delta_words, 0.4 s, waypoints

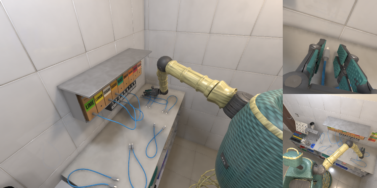R 34 865 1263, -81 38 45, 49 0 87, 29. Base. Camera 919, -1 57 82, 100 2 0

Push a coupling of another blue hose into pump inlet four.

R left 2 up 2 near 2 tipaway 0 B500500500
